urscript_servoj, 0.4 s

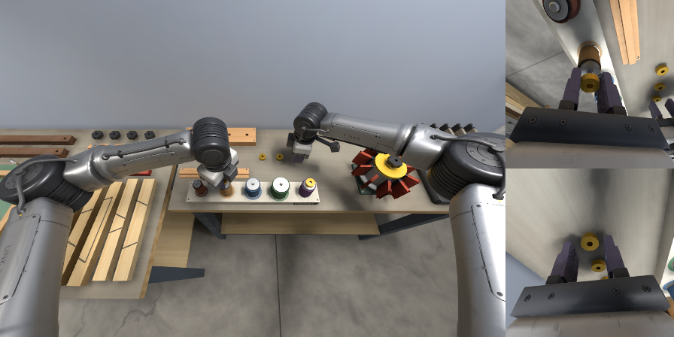R joints 90 29 -108 82 -88 72 -27, 594 -161 898, 0 0 -100, -98 18 0, 38. L joints 78 31 -80 113 82 -98 136, 456 85 980, 0 0 -100, 83 -56 0, 26. Torso joints 401. Base. Head 0 61. Camera 226 0 1453, 49 0 -87, 0 -100 0
servoj([1.5703, 0.5070, -1.8834, 1.4366, -1.5286, 1.2588, -0.4681]) # right
rq_move(151) # right
servoj([1.3669, 0.5336, -1.3978, 1.9644, 1.4286, -1.7021, 2.3812]) # left
rq_move(185) # left
set_torso([0.401])
set_base([0.000, 0.000, 0.0000])
set_head([-0.0004, 1.0606])

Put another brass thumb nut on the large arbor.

servoj([1.5325, 0.4939, -1.8922, 1.4112, -1.5507, 1.2285, -0.4733]) # right
rq_move(202) # left
